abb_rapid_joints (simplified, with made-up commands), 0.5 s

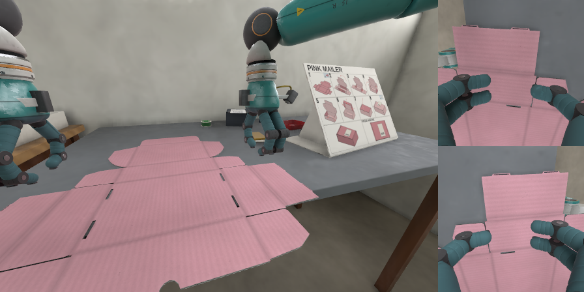R joints 102 66 -82 102 -83 82 58, 489 -205 61, -11 -1 -99, -99 1 11, 48, tips 0 -33 130, 12 32 130, -12 32 130. L joints 108 66 -90 101 -80 77 56, 494 195 61, -10 -1 -99, 99 -1 -10, 48, tips 0 33 130, 12 -32 130, -12 -32 130. Torso joints 414. Base. Camera 194 -26 202, 90 -26 -36, -28 -96 0
T_ROB_R: MoveAbsJ [102.1,66.5,-82.4,102.3,-82.9,81.6,58.0], v10, fine, tool0;
T_ROB_R: g_MoveTo 47.6;
T_ROB_R: Set_thumb [0.0,-32.9,129.8];
T_ROB_R: Set_index [11.5,31.8,130.2];
T_ROB_R: Set_middle [-11.5,31.8,130.2];
T_ROB_L: MoveAbsJ [107.8,65.6,-90.1,101.3,-79.6,76.6,56.5], v10, fine, tool0;
T_ROB_L: g_MoveTo 48.1;
T_ROB_L: Set_thumb [0.0,33.0,129.7];
T_ROB_L: Set_index [11.5,-32.2,130.4];
T_ROB_L: Set_middle [-11.5,-32.2,130.4];
Set_torso [413.6];
Set_base [0.0,0.0,0.0];

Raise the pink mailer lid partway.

T_ROB_R: MoveAbsJ [101.8,66.2,-82.2,101.1,-82.5,81.4,56.9], v200, fine, tool0;
T_ROB_R: g_MoveTo 47.7;
T_ROB_R: Set_thumb [0.0,-32.8,129.7];
T_ROB_R: Set_index [11.5,32.1,130.0];
T_ROB_R: Set_middle [-11.5,32.1,130.0];
T_ROB_L: MoveAbsJ [107.7,65.1,-90.1,100.2,-79.5,76.6,55.8], v200, fine, tool0;
T_ROB_L: g_MoveTo 48.0;
T_ROB_L: Set_index [11.5,-31.9,131.1];
T_ROB_L: Set_middle [-11.5,-31.9,131.1];
Set_base [-90.9,1.7,-0.2];
